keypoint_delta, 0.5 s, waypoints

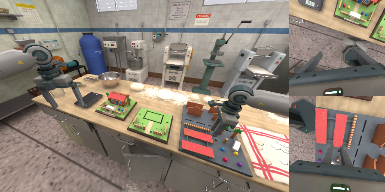R 399 487 333, -1 100 0, 37 1 93, 28. L -410 340 398, 0 100 0, 100 0 9, 128. Base. Camera 593, 0 58 82, 100 0 0

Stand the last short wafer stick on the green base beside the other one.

R588524484502501499502500499 L500500500 B500500500
